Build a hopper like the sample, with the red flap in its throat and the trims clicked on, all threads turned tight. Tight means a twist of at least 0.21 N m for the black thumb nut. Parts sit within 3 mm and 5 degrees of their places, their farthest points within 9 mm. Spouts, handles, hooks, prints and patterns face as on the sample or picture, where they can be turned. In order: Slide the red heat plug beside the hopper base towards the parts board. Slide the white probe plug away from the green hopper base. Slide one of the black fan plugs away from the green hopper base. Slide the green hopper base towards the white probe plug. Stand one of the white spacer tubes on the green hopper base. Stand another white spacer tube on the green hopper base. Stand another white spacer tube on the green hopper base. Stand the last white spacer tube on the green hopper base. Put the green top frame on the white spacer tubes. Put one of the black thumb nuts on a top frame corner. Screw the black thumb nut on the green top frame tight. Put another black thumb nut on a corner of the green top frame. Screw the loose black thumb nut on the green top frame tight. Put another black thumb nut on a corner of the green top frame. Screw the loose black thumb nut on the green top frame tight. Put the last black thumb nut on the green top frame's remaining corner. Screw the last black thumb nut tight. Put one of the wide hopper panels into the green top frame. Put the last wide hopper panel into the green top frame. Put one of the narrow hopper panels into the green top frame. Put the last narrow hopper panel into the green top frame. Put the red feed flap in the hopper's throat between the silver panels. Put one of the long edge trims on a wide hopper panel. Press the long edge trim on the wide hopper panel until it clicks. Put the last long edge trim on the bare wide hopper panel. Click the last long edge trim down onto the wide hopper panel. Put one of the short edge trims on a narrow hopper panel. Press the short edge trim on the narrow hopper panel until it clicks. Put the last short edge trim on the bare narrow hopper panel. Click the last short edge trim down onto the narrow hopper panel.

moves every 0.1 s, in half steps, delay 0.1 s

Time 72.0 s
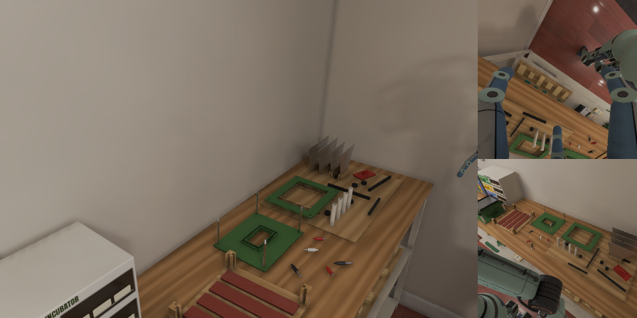C527 R731671564499600500448499415142t500418647i571541647m429541647e714570489

hold
R499494502
R497480501e502478501
R497466501e503460502
R496466502e507456504
R499484502e504472505
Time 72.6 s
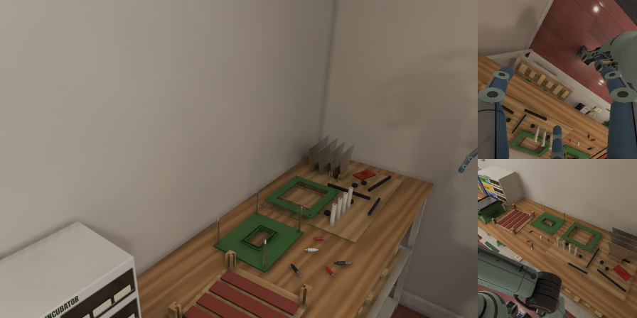C527 R730665565499600500447499415142t500418647i571541647m429541647e715563489

R505498499
R508502495
hold
hold
hold
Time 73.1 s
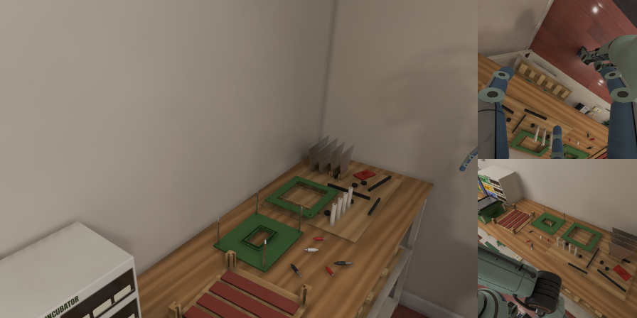C527 R731665564499600500447499415142t500418647i571541647m429541647e715562490

R481510496500508500500t500509500i492495500m508495500
R468522488500516500500t500512500i490494500m510494500
R448534478500526500500t500511500i491495500m509495500
R432544473500534500500t500508499i491495499m509495499
R422552471500538500500t500506500i491495500m509495500
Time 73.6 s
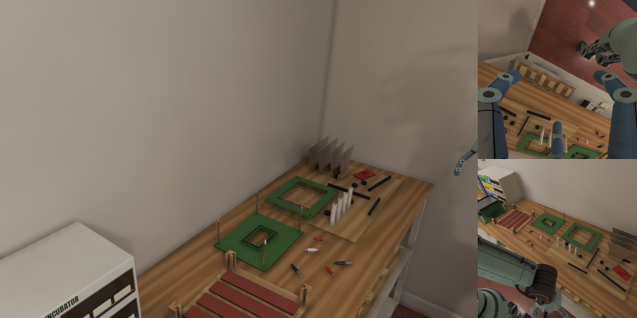C527 R720672560500600500432500426119t500432647i559534647m442534647e712562489

R420554470500540500500t500505500i491495500m509495500
R418554469499542502500t500506500i490494500m510494500
R418554469501542503500t500507500i490494500m510494500
R422552471502540501500t500508500i490494500m510494500
R428548473500536500500t500508500i490494500m510494500
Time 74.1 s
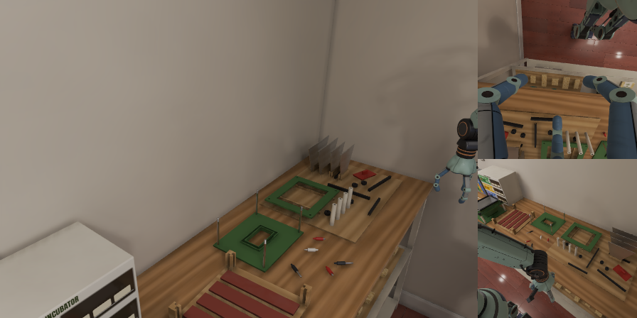C527 R698687552500600500410500457089t500442647i544525647m456525647e705563491

R442540476499530502500t500508500i490494500m510494500
R460526485501522503500t500508500i489494500m511494500
R482512491t500509500i489494500m511494500
R495504497t500512500i489494500m511494500
Rt500512500i495497500m505497500
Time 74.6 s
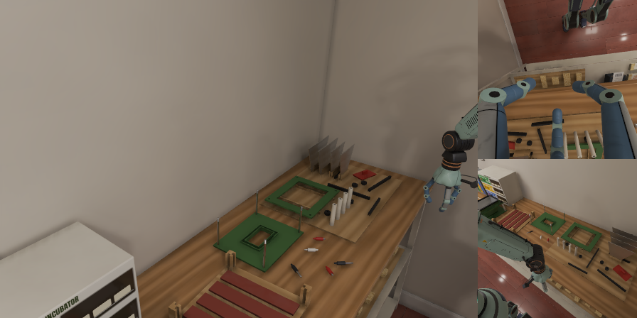C527 R689693548500600500404500473055t500457647i528516647m472516647e702565493

Rt500512500i495497500m505497500
Rt500512500
Rt500505498i492495497m508495497
Rt500514494i480488490m520488490
Rt500504499i495497498m505497498
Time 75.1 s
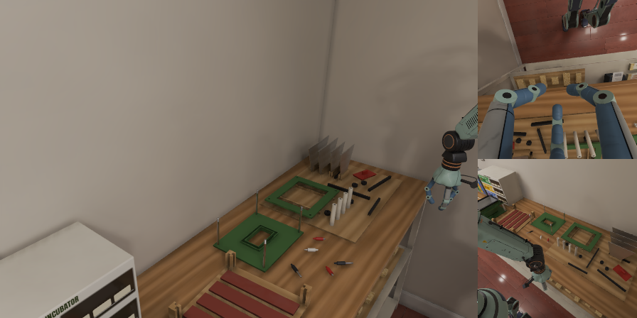C527 R689693548500600500404499472026t500474644i516509644m484509644e702565493

Rt500509498i492496497m508496497 B502503499
Rt500496503i511507505m489507505 B506509497
B511515495
B516521494
B520526493
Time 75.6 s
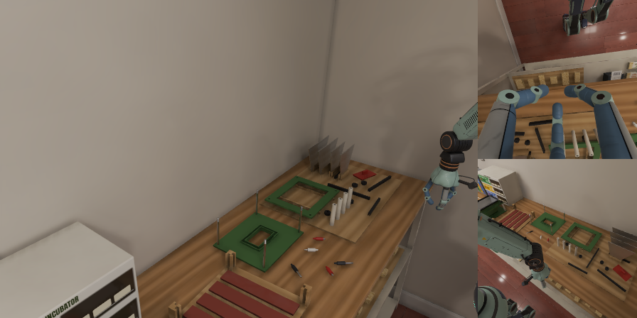C527 R683693545499600500404499474033t500475646i521512646m479512646e695565491

B522530491
B524533490
B525534490
B525534490
B524533490
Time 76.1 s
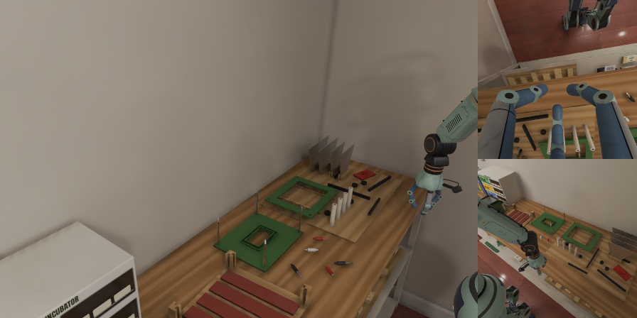C527 R665693538499600500403499477035t500474646i522513646m478513646e676565484

R502500501 B523531491
B521528491
B518524492
B514519494
B510513496
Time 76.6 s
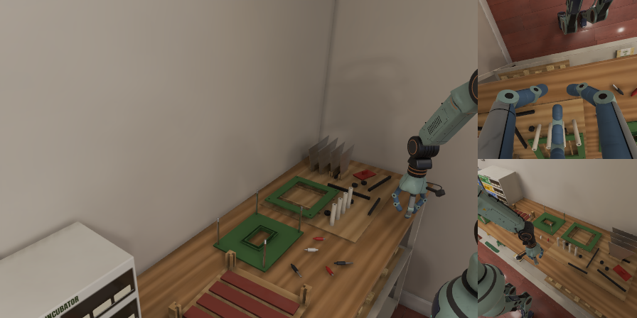C527 R651693533500600500402500480035t500474646i522513646m478513646e660564478

B506508498
hold
hold
hold
hold
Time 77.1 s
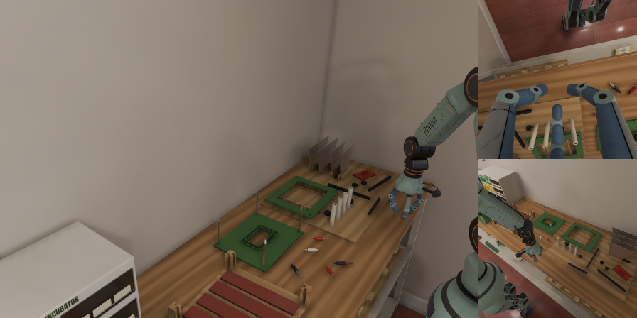C527 R649693533499600500402499481035t500474646i522513646m478513646e657565478

hold
R481508502500506500500
R462516505500512500500
R439526510500518500500
R422532513500524500500
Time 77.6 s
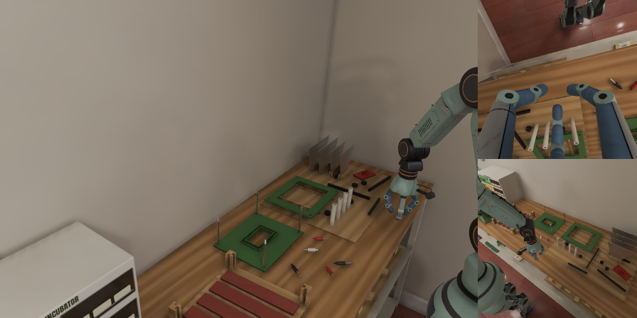C527 R642696534500600500401500489035t500474646i522513646m478513646e654567481

R410536516500528500500
R406538514500528500500
R404540513501528503500
R403540515501530503500
R403540515501530503500
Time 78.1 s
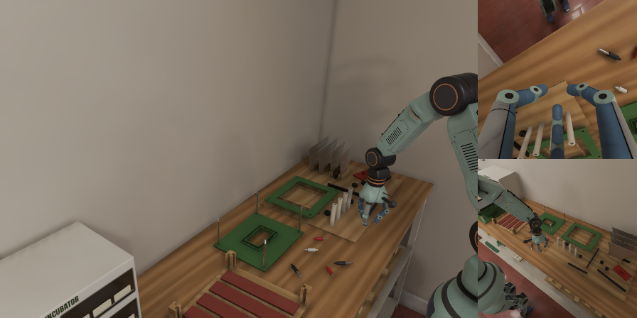C527 R616707538500600500401501516035t500474646i522513646m478513646e640576491

R403540515499530502500
R405540516500530500500
R408538515502528501500
R409538513501528503500
R418534513501526503500
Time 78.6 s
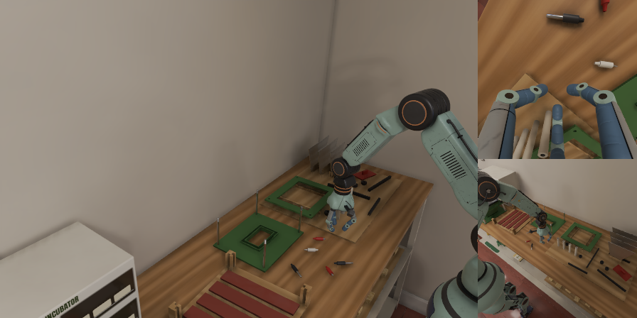C527 R590718541501600499409501542035t500474646i522513646m478513646e624589497

R434528512501522503500
R454520508499516502500
R476510504
R493502501502502501500
hold
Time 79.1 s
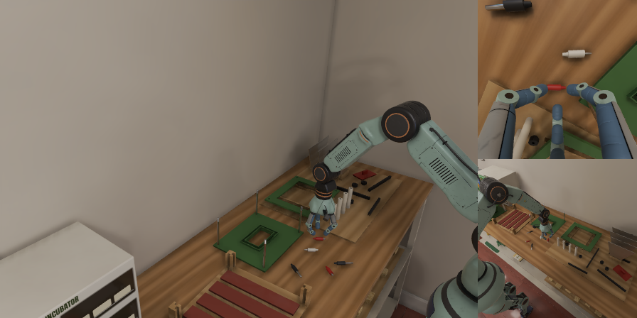C527 R579722543500600499415501553035t500474646i522513646m478513646e618596499

hold
hold
hold
hold
R504514500
R508526502
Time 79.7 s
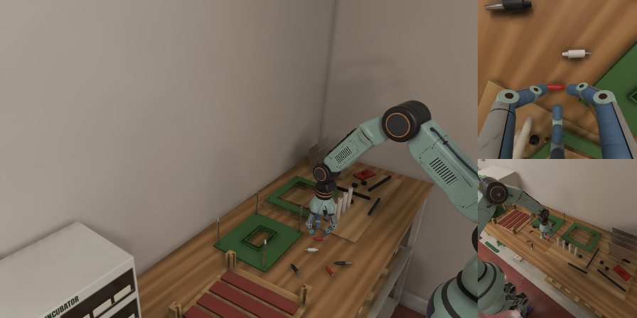C527 R580723543500600500415500553035t500474646i522513646m478513646e618597499

R508530502
R506528501
R502526501
R500524500
R500514500
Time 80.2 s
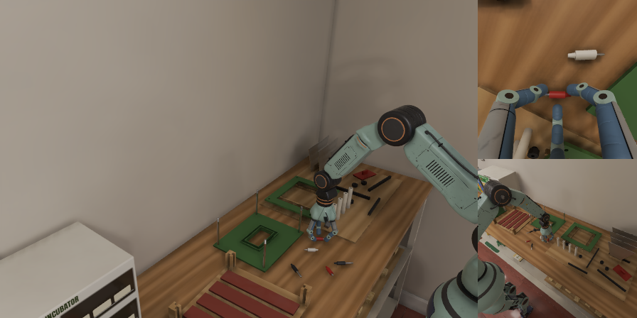C527 R581731543500600499415500553035t500474646i522513646m478513646e617601502

hold
hold
Rt500504500i496498500m504498500
hold
Rt500504500i496498500m504498500
Rt500504500i496497500m504497500
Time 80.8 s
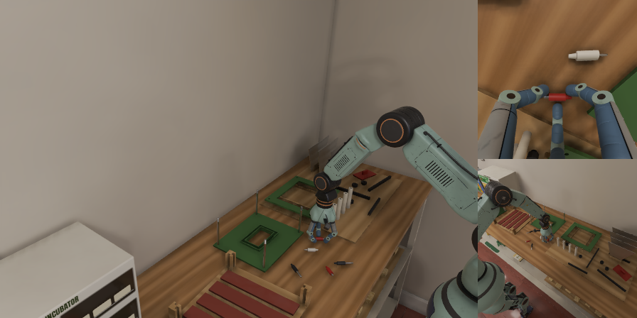C527 R581731543500600500415500553029t500477646i519511646m481511646e616602502

Rt500504500i496497500m504497500
Rt500504500i496497500m504497500
Rt500504500i496498500m504498500
Rt500504500i496498500m502499500
Rt500501500i498499499m502499499
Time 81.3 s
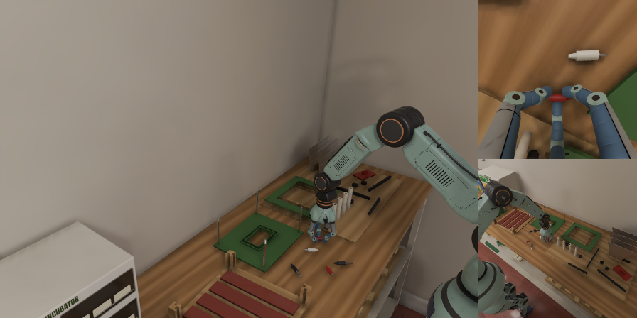C527 R581731543500600500415500553018t500483647i514508647m485509647e616602502

Rt500504498i494497497m507496496
Rt500507496i491495494m511493493
Rt500508496i491496495m512493494
Ri491496495
Ri493498497
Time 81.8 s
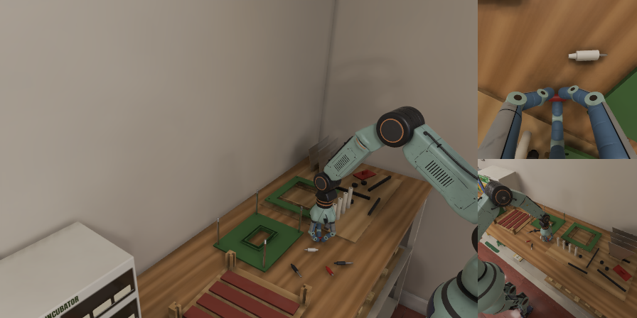C527 R581731543500600500415500553011t500487645i510503644m486508646e616602502

R503500499i493499497
R512500499
R522500500
R527500500
R529500501
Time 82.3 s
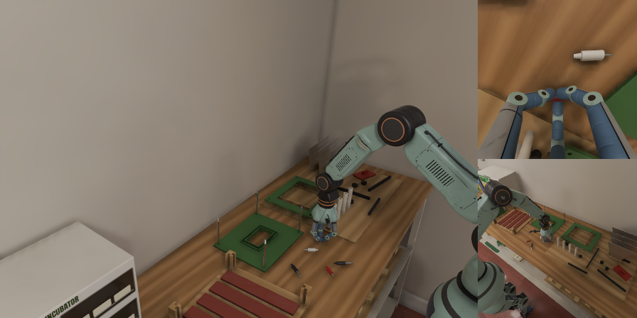C527 R584731543500600500415500553009t500488644i509501643m487509646e618600503

R529500501
R527500500
R516502499
hold
hold
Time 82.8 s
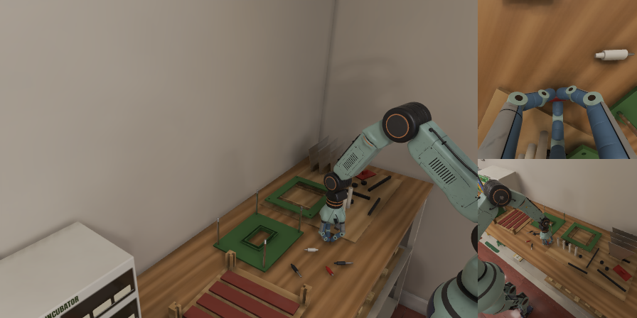C527 R590731543500600500415500553009t500488644i509501643m487509646e621599503

Ri494500498
Rt500499500i498503500m506496497
Rt500491502i507508502m497500499
Rt500487502i512511503m491504500
Rt500487502i513511503m490504500
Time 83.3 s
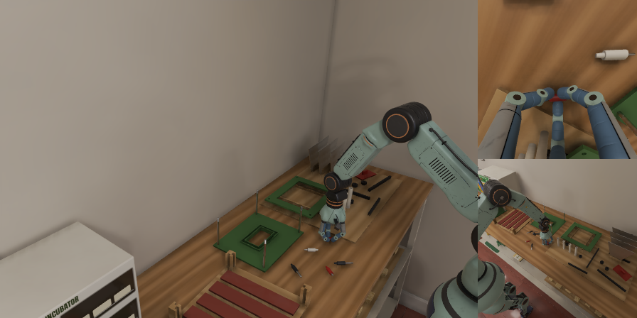C527 R590731543500600500415500553020t500480646i515507645m484510646e621599503

R500500500t500493501i509507502m492504501
Ri504503501m497502501
Ri501501500
Rt500501500
hold
R500498500
R500484500
R500470500
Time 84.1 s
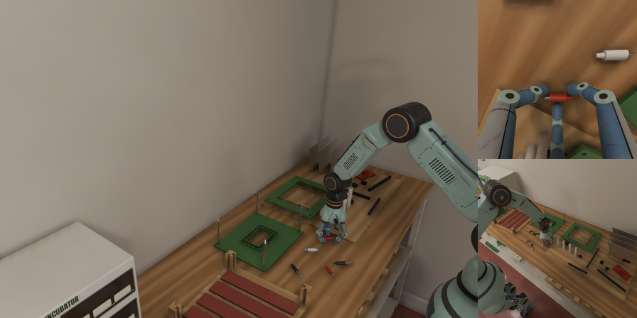C527 R590731543500600500415500553036t500474647i523513646m477513647e621598503

R494462495
R485466486498498499500
R463476471500496500500
R444488455500496500500
R435492446500496500500
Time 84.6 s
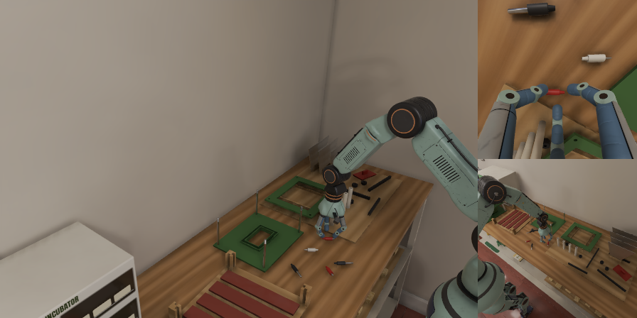C527 R585723539500600500414500551036t500474647i523513646m477513647e619593497

R437494447499496502500
R448496456499496502500
R461496467
R479498483500498500500
hold
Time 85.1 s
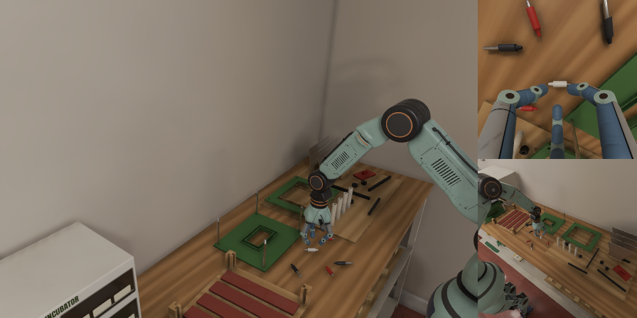C527 R571721527500600500413500549036t500474647i523513646m477513647e613593490

R500500500
hold
hold
R500516500498502499500
R502530501
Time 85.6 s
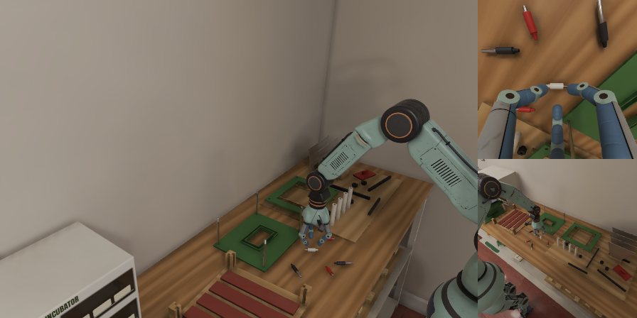C527 R571722527500600499413500549036t500474647i523513646m477513647e613594491

R502534501500502500500
R500530500
R500528500
R501524498
R500514500
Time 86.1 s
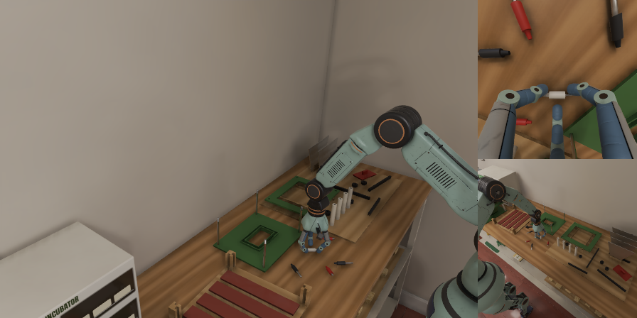C527 R571731527500600499413501550036t500474647i523513646m477513647e610599493

hold
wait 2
Rt500505500i496498500m505497500
hold
Rt500505500i496498500m505497500
Rt500505500i496498500m505497500
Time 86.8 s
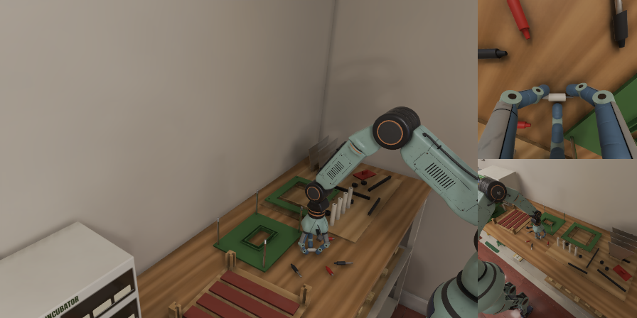C527 R571731527500600499413500550028t500479647i520512646m481511647e610599494

Rt500505500i496498500m505497500
Rt500505500i496497500m505497500
Rt500505500i496497500m505497499
Rt500500499i498499500m501499499
Rt500503498i496498498m506496497
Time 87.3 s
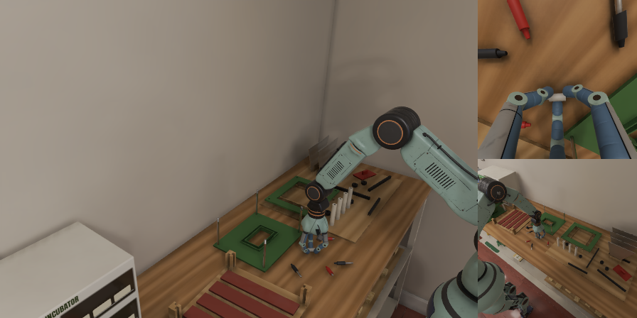C527 R571731527500600499413500550017t500485647i516509647m486508648e610599494

Rt500506497i492496496m510494495
Rt500509496i489495494m513493493
hold
Rt500506497i491498496m513493493
Ri495501498m512492493
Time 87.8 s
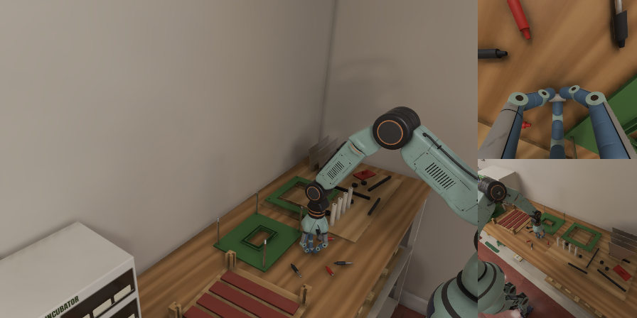C527 R571731527500600499413500550011t500488645i511504644m487509647e610599494

R504500497i495502499
R511500492
R518500487
R521500486i494503498m511491493
R521500486
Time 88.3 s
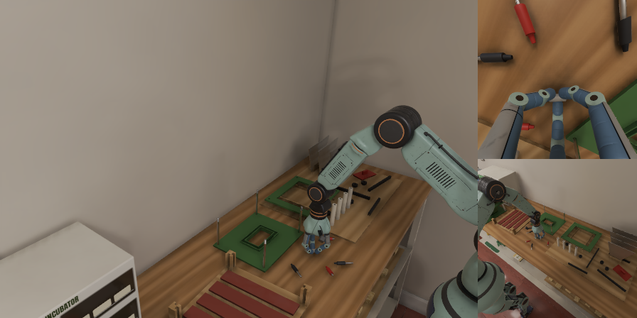C527 R573731525500600499413500550011t500488645i511505644m487509647e611597493

R521500486
R518500487
R518500487i494498497m513493493
R514500489
R507500495
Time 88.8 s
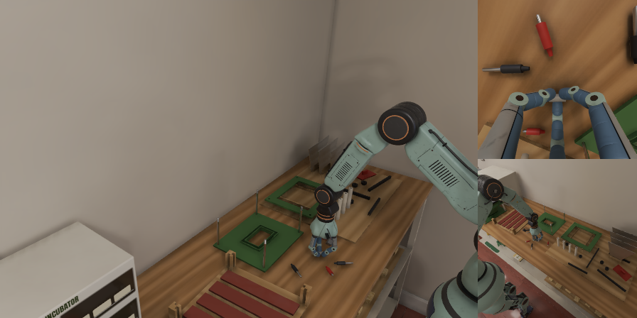C527 R579731521500600499413500550011t500488645i511504644m486509647e613595492

hold
Ri494501498m511491494
hold
hold
Rt500502499i497501499m506495497
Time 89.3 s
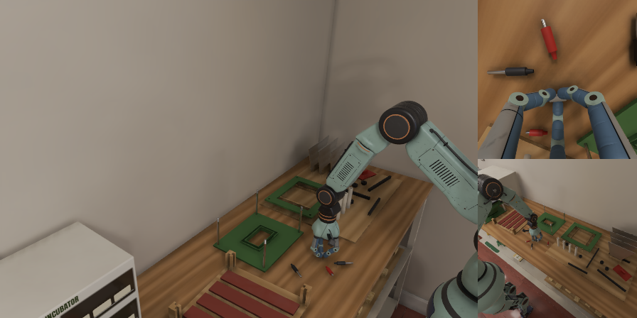C527 R579731520500600499413500550010t500488645i510503643m487509647e613595492

Rt500501500i501500500m501500500
Rt500498500i502501500m498501500
Rt500496500i504502501m497502500
Rt500489500i510507501m492504499
Rt500488501i510508502m492504499
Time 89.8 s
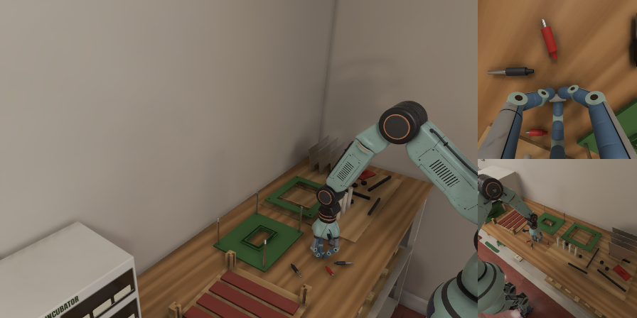C527 R579731520500600499413500550016t500485645i513504644m484511647e613595492

Ri507507502m495502499
Rt500496501m498500500
Ri502502501
hold
R500492500i501501501
